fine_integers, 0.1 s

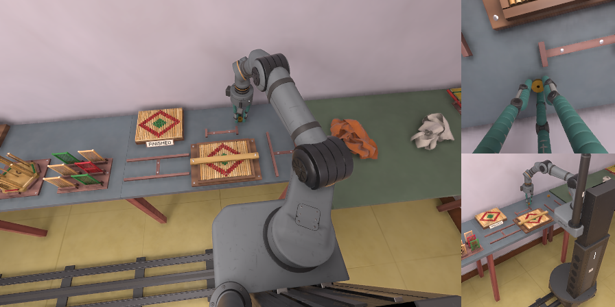R 668 42 16, 0 0 -100, -51 86 0, 28. Base. Head -6 61. Camera 5 162 861, 48 -5 -87, -11 -99 0
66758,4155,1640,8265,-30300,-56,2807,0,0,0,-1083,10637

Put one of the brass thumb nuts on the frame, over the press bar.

66758,4155,2590,8263,-30296,-53,2321,0,5,0,-1088,10634
